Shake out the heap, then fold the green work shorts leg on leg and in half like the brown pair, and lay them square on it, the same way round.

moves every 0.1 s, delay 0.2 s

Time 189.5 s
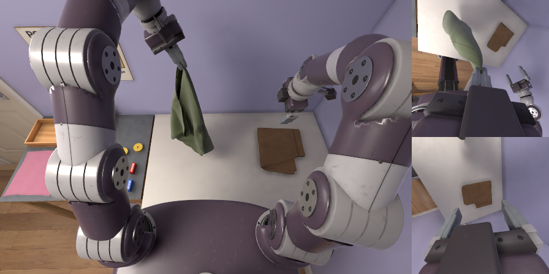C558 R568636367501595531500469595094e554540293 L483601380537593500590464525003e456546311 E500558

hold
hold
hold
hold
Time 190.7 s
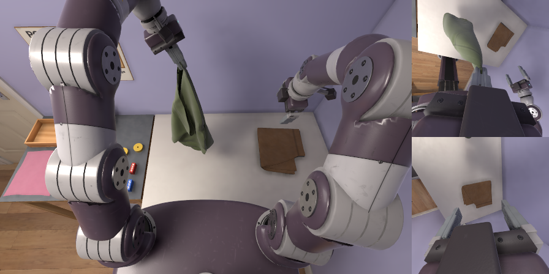C558 R568636367501595531500469595094e554540293 L483601380537593500590464525003e456546311 E500558

hold
hold
hold
hold
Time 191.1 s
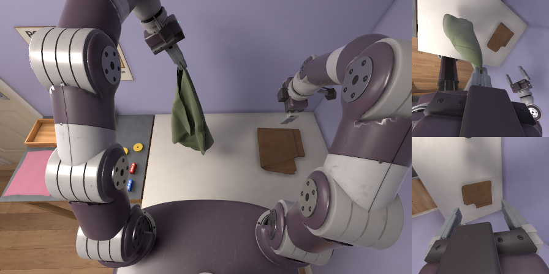C558 R568636367501595531500469595094e554540293 L483601380537593500590464525003e456546311 E500558

hold
hold
hold
hold
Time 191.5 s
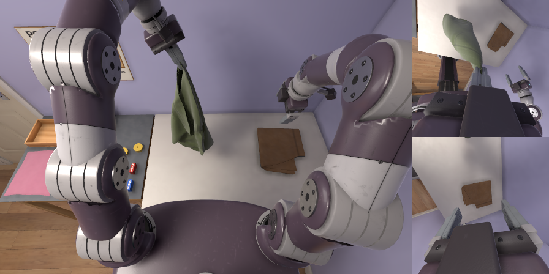C558 R568636367501595531500469595094e554540293 L483601380537593500590464525003e456546311 E500558

hold
hold
hold
hold
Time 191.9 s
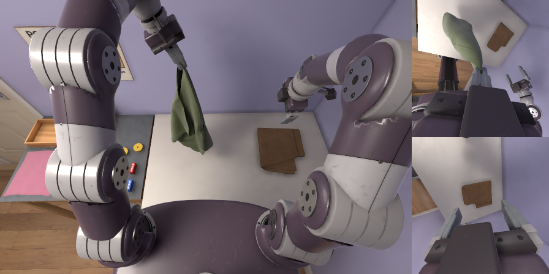C558 R568636367501595531500469595094e554540293 L483601380537593500590464525003e456546311 E500558

hold
hold
hold
hold
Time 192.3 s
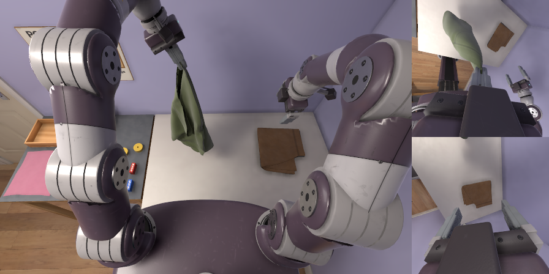C558 R568636367501595531500469595094e554540293 L483601380537593500590464525003e456546311 E500558

hold
hold
hold
hold
